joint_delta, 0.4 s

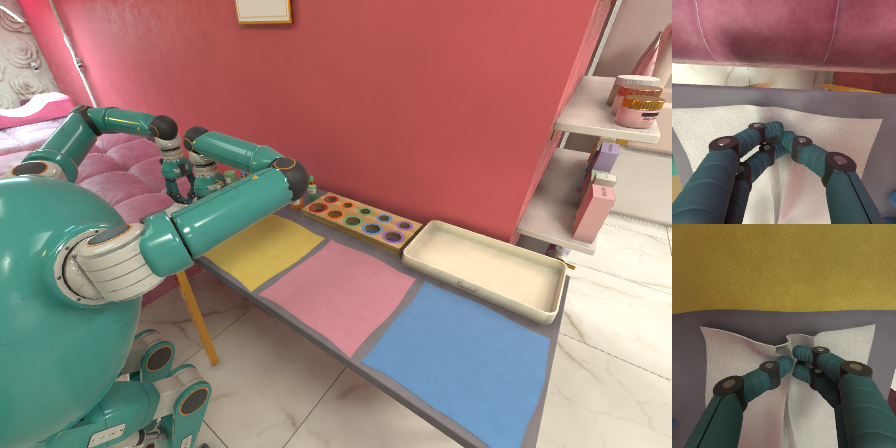R joints 127 44 -69 114 99 -95 -82, 413 3 15, 0 0 -100, -100 0 0, 0, tips 0 1 141, 12 17 144, -12 15 145. L joints 126 81 -74 130 -75 88 77, 417 181 17, 0 -1 -100, 100 -1 0, 0, tips 0 5 145, 12 -9 146, -12 0 146. Torso joints 252. Base. Camera 14 -749 503, 65 52 -55, 61 -79 -2

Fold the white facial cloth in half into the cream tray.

R499500499499499501500500t500518488i500482493m500483493 L498500499500499499499500t500497501i500506501m500500500
